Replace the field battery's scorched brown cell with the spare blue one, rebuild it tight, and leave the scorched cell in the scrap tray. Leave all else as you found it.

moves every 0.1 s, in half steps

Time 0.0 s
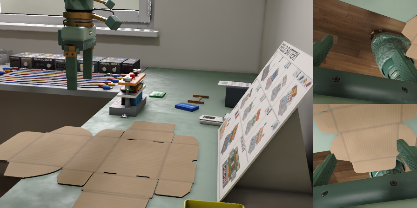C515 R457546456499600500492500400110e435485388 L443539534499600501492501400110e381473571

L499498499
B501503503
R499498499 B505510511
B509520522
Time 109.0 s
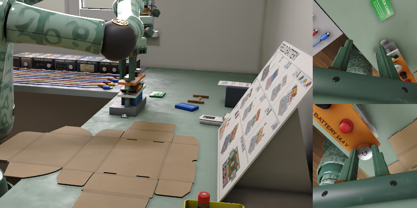C515 R478558531500600499587500451030e477521461 L483546599500600500555500416044e413482618

R500490503501400499500
R500498500500392500500
R499500499500390500500
R499500499500392500500
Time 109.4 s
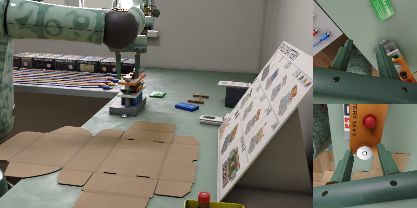C515 R478557531500600500596500527044e478514460 L483546599500600500555500416044e413483618

R499500499499392501500
R500500500499392501500
R500498500500390500500
R499498499500390500500
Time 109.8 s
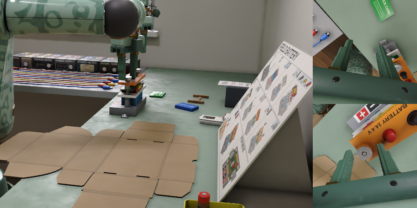C515 R478557531500600500545500589044e479508459 L483546599500600500555500416044e413483618

R499500499500392500500e500484497
R500500500500392500500
R499500499500390500500
R499498499500390500500
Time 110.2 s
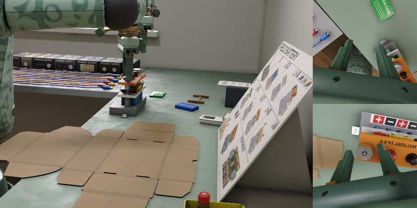C515 R478558531500600500475500597044e479504459 L483546599500600500555500416044e413483618

R499498499500392500500
R499498501500392500500
R499500501500390500500
R499500499500390500500
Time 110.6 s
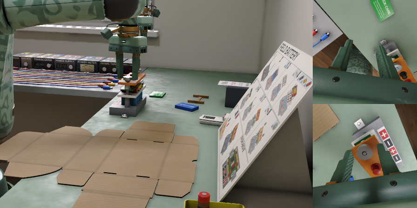C515 R478558531500600500412500547044e478499459 L483546599500600500555500416044e413483618

R499500499499390499500
R499500499499392499500
R500498500499392501500e499492501
R500500500499394501500
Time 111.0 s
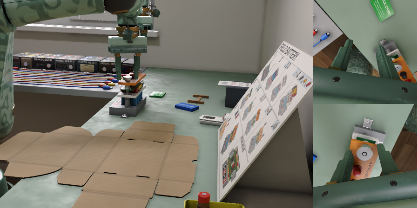C515 R478558531500600500409500458044e478495459 L483546599500600500555500416044e413483618

R499500499500412500500
R497498500500434500500
R497498500500464500500
R500500500500488500500
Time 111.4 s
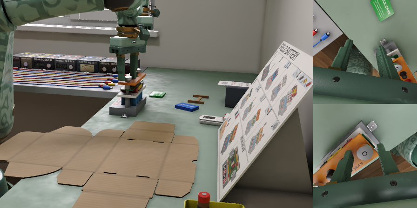C515 R478558531500600500441500419044e477494459 L483546599500600500555500416044e413483618

hold
R499498499500500500460
R499498499500500500460
R499498499500500500460
hold
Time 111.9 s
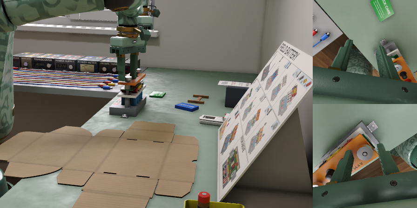C515 R478558531500600500442500419044e477494459 L483546599500600500555500416044e413483618

hold
R500498500500502500474
R500498500500508500500
R500500500500546500500
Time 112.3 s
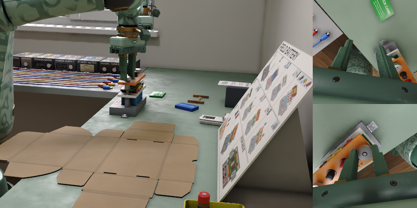C515 R478558531500600500440500420025e477494459 L483546599500600500555500416044e413483618

R500500500500588500500
R499500499500606500500
R499500499501610499500
R499500499501610499500
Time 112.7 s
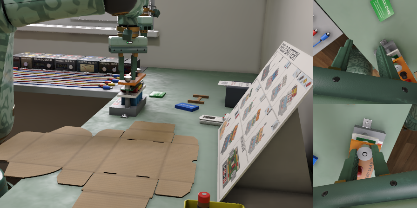C515 R478558531500600500402500481025e478496459 L483546599500600500555500416044e413483618

R500500500501610499500
R500500500501610499500
R500500500501612499500
R500500500501612499500
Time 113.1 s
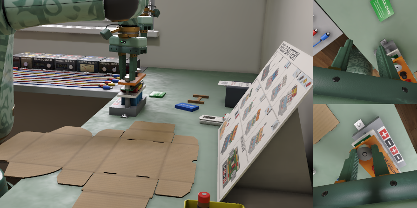C515 R478558531500600500420500560025e478500459 L483546599500600500555500416044e413483618

R499500499501610499500e503528500
R499500499501610499500
R497500500501610499500
R499500501501612499500
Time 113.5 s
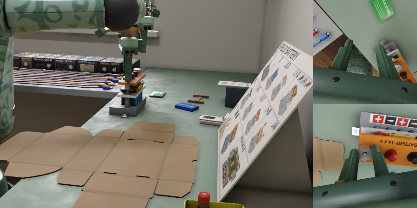C515 R478558531500600500490500600025e479505459 L483546599500600500555500416044e413483618

R499500501503612500500
R499500501503610500500
R499500501503610500500
R499500501501610499500
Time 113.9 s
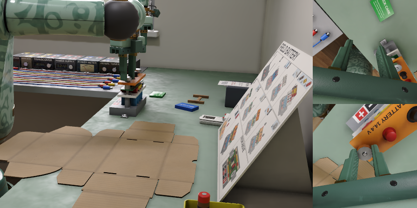C515 R478558531500600499560500580025e479510459 L483546599500600500554500416044e413483618

R499500501501610499500
R499500501501610499500
R499500501501610499500e496536504
R499500501503610497500
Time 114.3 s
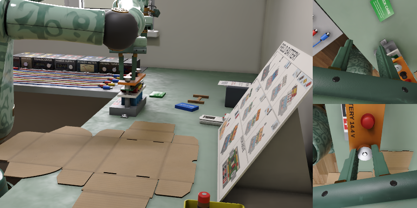C515 R478558531500600499600500510025e478516460 L483546599500600500555500416044e413483618

R499500501503602497500
R499500501501564499500
hold
hold
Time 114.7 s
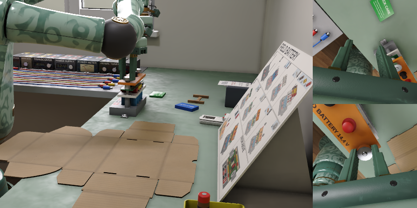C515 R478558531500600499588500452025e478520461 L483546599500600500555500416044e413483618

R500500500501500499500
hold
hold
R499500501500460500519
R499500501500420500500
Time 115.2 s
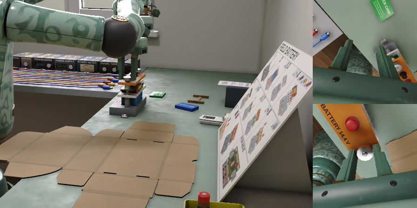C515 R478558531500600500596500470043e478520461 L483546599500600500555500416044e413483618

R500500500500400500500
R499498499500394500500
R499498499500392500500
R499498499500392500500
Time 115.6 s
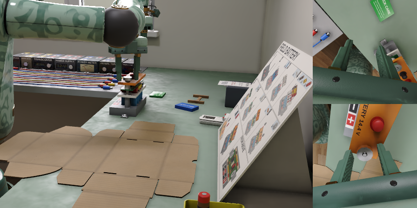C515 R478558531500600500588500548044e479514459 L483546599500600500555500416044e413483618

R499498499500390500500
R500498500500390500500
R500498500500392500500e500480500
R499498499500392500500
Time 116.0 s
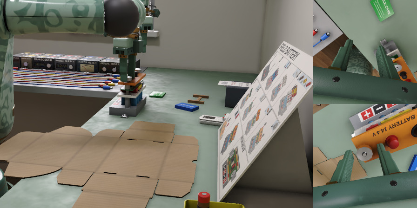C515 R478558531500600500534500594044e479508459 L483546599500600500555500416044e413483618

R499498499499390499500
R499498499499390499500
R499498501499392501500
R500498500499392501500
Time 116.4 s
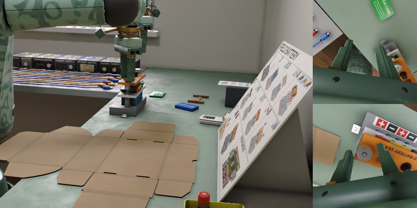C515 R478558531500600500454500589044e479502459 L483546599500600500555500416044e413483618

R499498499500390500500
R499498499500390500500
R499498499500392500500
R500498500500390500500e499488501
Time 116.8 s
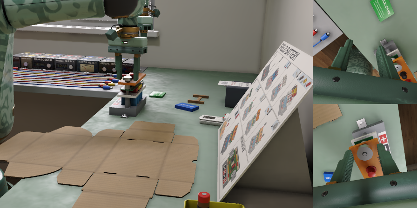C515 R478558531500600500404500527044e478498459 L483546599500600500555500416044e413483618

R499500499500390500500
R497500500499392501500
R500498500499392501500
R500498500500394500500
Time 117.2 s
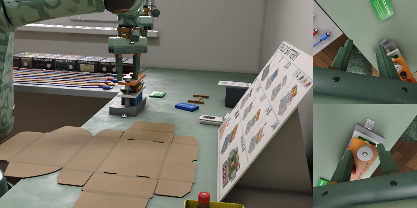C515 R478558531500600500415500447044e478495460 L483546599500600500555500416044e413483618

R499498499500410500500
R497500500500434500500
R497498500500464500500
hold
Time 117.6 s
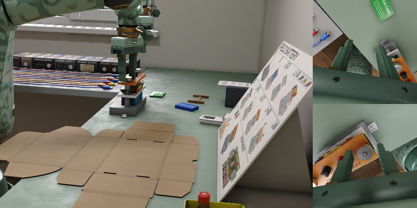C515 R478558531500600500452500413044e477493460 L483546599500600500555500416044e413483618

hold
R500500500500500500460
R500500500500500500460
R499498499500500500460
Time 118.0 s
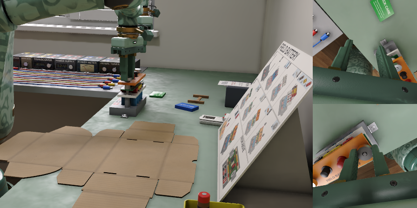C515 R478558531500600500452500412025e477493460 L483546599500600500555500416044e413483618

R500498500500500500490
R500498500500508500490
R500498500501546499490
R500498500501588499500
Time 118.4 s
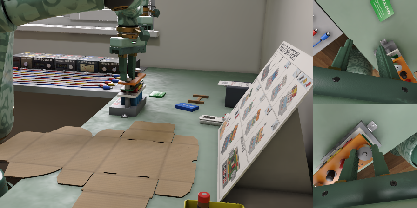C515 R478558531500600500433500426025e477493460 L483546599500600500555500416044e413483618

R500498500501608499500
R500498500501610499500
R499498499501610499500e504522496
R499498499501610499500
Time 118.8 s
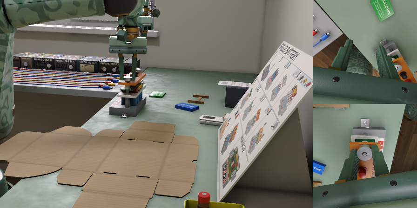C515 R478558531500600500400500500025e478497459 L483546599500600500555500416044e413483618

R499498499501610499500
R499498499501612499500
R499498499501612499500
R499498499501610499500
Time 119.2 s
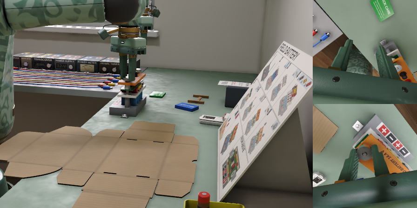C515 R478558531500600500433500574025e478501459 L483546599500600500555500416044e413483618

R499498499501610499500
R499498499501610499500
R497498500501610499500
R497498500500612500500
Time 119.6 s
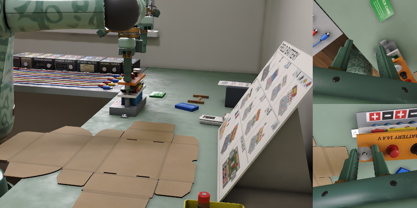C515 R478558531500600500510500600025e479505459 L483546599500600500554500416044e413483618

R497498500500610500500e500530503
R497498500501610499500
R497498500501610499500
R499498501501610499500 L499498499
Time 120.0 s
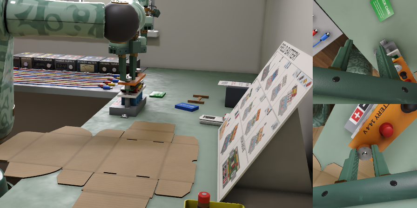C515 R478558531500600499580500560025e479511459 L483546599500600500555500416044e413483618

R499498501503610500500
R499498501503610500500
R499498501501610499500
R499498501501602499500
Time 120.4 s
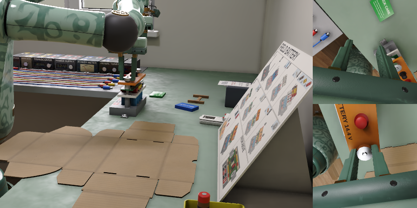C515 R478558531500600499598500481025e478517460 L483546599500600500555500416044e413483618

R499498501501564499500
R499498501501524499500
hold
hold
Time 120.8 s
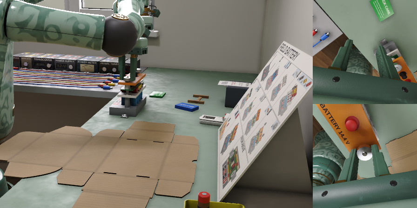C515 R478558531499600499593500462025e478519461 L483546599500600500554500416044e413483618

R499498501501460499519
R499498501501420499500
R500498500500400500500
R499500499500392500500e502480494
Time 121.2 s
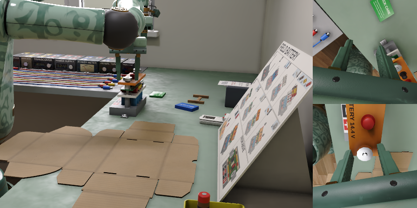C515 R478558531500600500598500520044e478515460 L483546599500600500555500416044e413483618

R499500499500390500500
R499498499500392500500
R500498500500392500500
R500498500500392500500
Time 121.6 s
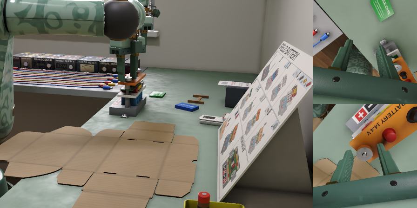C515 R478558531500600500551500586044e479510459 L483546599500600500555500416044e413483618

R499498499500390500500
R499498499499390499500
R499498499499392499500
R499498499499392501500
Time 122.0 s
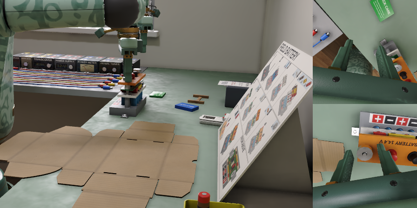C515 R478558531500600500472500596044e479504459 L483546599500600500555500416044e413483618

R499500499499390501500
R500498500500390500500e499486501
R500498500500390500500
R499498499500392500500
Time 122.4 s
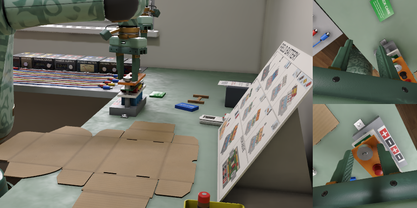C515 R478558531500600500410500544044e478500459 L483546599500600500555500416044e413483618

R497498500500392500500
R499498501500390500500
R500500500499390501500
R499498499499392501500
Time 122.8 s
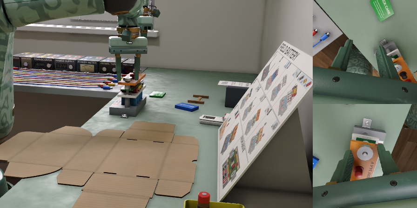C515 R478559531500600500407500464044e478496459 L483546599500600500555500416044e413483618

R499498499500392500500
R499498499500394500500
R499500499500410500500
R499498501500434500500
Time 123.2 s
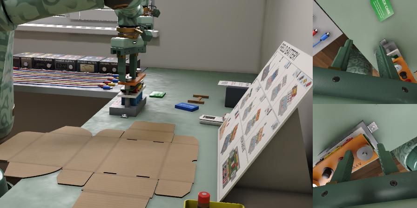C515 R478559531500600500454500411044e477492460 L483546599500600500555500416044e413483618

R500498500499464499500
hold
hold
R499500499500500500460
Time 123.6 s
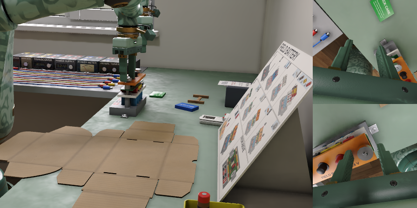C515 R478558531501600500463500407044e477491460 L483546599500600500555500416044e413483618

R499500499501500501460
R499498499500500500460
R500498500500500500490
R500498500500508500490
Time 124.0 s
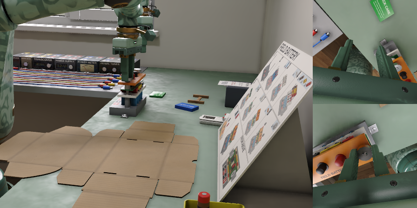C515 R478559531500600500463500407025e477492460 L483546599500600500555500416044e413483618

R500498500500546500490
R500498500501588499500e504516496
R500498500501608499500
R500498500501610499500
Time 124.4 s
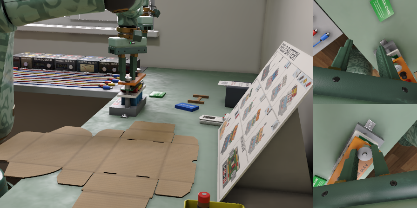C515 R478559531500600499420500440025e477494460 L483546599500600500555500416044e413483618

R500498500501610499500
R500498500501610499500
R500498500501610499500
R500498500501612499500
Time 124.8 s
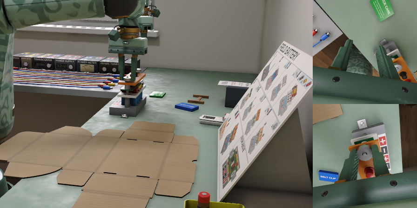C515 R478559531499600499404499529025e478498459 L483546599500600500555500416044e413483618

R500498500501612499500
R500498500501610499500
R500498500500610497500
R500498500500610497500e501526499
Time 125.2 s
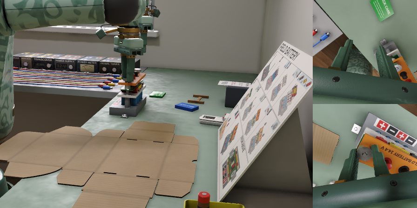C515 R478559531499600500457500590025e478502459 L483546599500600500555500416044e413483618

R500498500500610497500
R500498500501612499500
R499498501501612499500
R499498501501610499500
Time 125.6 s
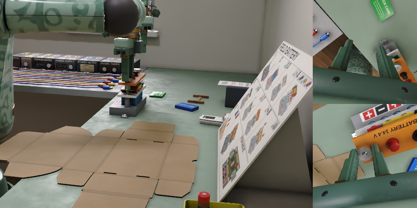C515 R478559531500600500539500592025e479507459 L483546599500600500555500416044e413482618

R499498501501610499500
R499498501501610499500
R500498500501610499500
R500498500501612499500
